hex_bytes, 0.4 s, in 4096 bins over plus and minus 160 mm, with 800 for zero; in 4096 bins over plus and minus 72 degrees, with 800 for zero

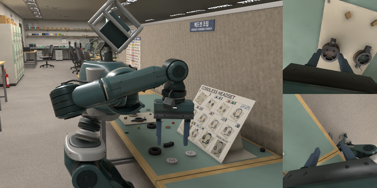R 92 291 718, -1 100 0, -100 -1 4, 66. L -55 474 1705, 0 100 -1, 32 -1 -95, 55. Base. Camera 517, 0 21 98, 100 0 0

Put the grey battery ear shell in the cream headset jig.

80080080080080080066E7FA826876800800800978800800800
